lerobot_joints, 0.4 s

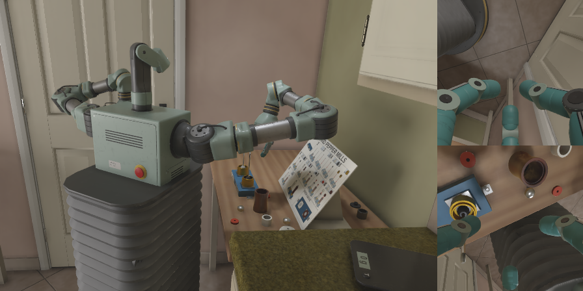R joints 117 64 -100 116 -101 129 28, 328 -305 203, -32 11 -94, -89 30 34, 67, tips 0 -42 147, 36 21 147, -36 21 147. L joints 94 73 -65 137 -120 139 104, 300 327 186, 0 0 -100, 1 100 0, 23, tips 0 20 147, 17 -10 147, -17 -10 147. Torso joints 297. Base. Camera -746 -648 605, 85 41 -33, 44 -89 4
{"right_j1.pos": 117.2, "right_j2.pos": 63.8, "right_j3.pos": -100.2, "right_j4.pos": 116.2, "right_j5.pos": -100.6, "right_j6.pos": 129.4, "right_j7.pos": 27.9, "right_grip.pos": 47, "right_thumb_x.pos": 0.0, "right_thumb_y.pos": -42.0, "right_thumb_z.pos": 147.0, "right_index_x.pos": 35.8, "right_index_y.pos": 21.0, "right_index_z.pos": 146.6, "right_middle_x.pos": -36.0, "right_middle_y.pos": 21.0, "right_middle_z.pos": 146.5, "left_j1.pos": 94.4, "left_j2.pos": 72.8, "left_j3.pos": -65.0, "left_j4.pos": 136.7, "left_j5.pos": -120.3, "left_j6.pos": 138.9, "left_j7.pos": 104.4, "left_grip.pos": 16, "left_thumb_x.pos": 0.0, "left_thumb_y.pos": 19.6, "left_thumb_z.pos": 146.6, "left_index_x.pos": 17.1, "left_index_y.pos": -10.2, "left_index_z.pos": 146.6, "left_middle_x.pos": -17.1, "left_middle_y.pos": -9.6, "left_middle_z.pos": 146.8, "t1.pos": 296.7, "forward.pos": 0.0, "left.pos": 0.0, "turn_left.pos": 0.0}

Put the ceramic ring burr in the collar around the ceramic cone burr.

{"right_j1.pos": 118.6, "right_j2.pos": 82.9, "right_j3.pos": -104.1, "right_j4.pos": 130.1, "right_j5.pos": -109.7, "right_j6.pos": 134.5, "right_j7.pos": 20.3, "right_grip.pos": 48, "right_thumb_x.pos": 0.0, "right_thumb_y.pos": -42.7, "right_thumb_z.pos": 147.1, "right_index_x.pos": 36.2, "right_index_y.pos": 21.4, "right_index_z.pos": 146.4, "right_middle_x.pos": -35.7, "right_middle_y.pos": 20.7, "right_middle_z.pos": 146.6, "left_j1.pos": 94.4, "left_j2.pos": 72.7, "left_j3.pos": -65.1, "left_j4.pos": 136.6, "left_j5.pos": -120.4, "left_j6.pos": 138.9, "left_j7.pos": 104.4, "left_grip.pos": 17, "left_thumb_x.pos": 0.0, "left_thumb_y.pos": 20.2, "left_thumb_z.pos": 146.2, "left_index_x.pos": 17.6, "left_index_y.pos": -10.0, "left_index_z.pos": 147.2, "left_middle_x.pos": -16.9, "left_middle_y.pos": -9.6, "left_middle_z.pos": 146.9, "t1.pos": 296.7, "forward.pos": 0.0, "left.pos": 0.0, "turn_left.pos": 0.0}
